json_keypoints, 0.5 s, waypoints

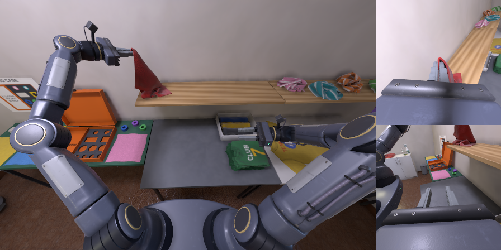R 425 -255 364, 18 95 -26, 98 -19 0, 36. L 696 269 635, 68 -68 -26, -72 -56 -40, 3. Base. Head 0 48. Camera 52 0 845, 67 0 -74, 0 -100 0
{"right": {"points": [402.8, -368.8, 395.8, 397.4, -249.7, 364.5, 452.4, -260.5, 364.3]}, "left": {"points": [613.9, 351.5, 665.9, 687.5, 263.0, 630.0, 704.0, 276.0, 639.3]}, "base": [0.0, 0.0, 0.000], "head": [0.002, 0.837]}

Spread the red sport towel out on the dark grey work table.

{"right": {"points": [402.9, -368.9, 395.6, 397.6, -249.8, 364.4, 452.5, -260.6, 364.2]}, "left": {"points": [556.7, 319.9, 713.7, 618.6, 227.5, 667.4, 634.7, 238.8, 670.9]}, "base": [0.1, -0.2, 0.000], "head": [0.005, 0.836]}
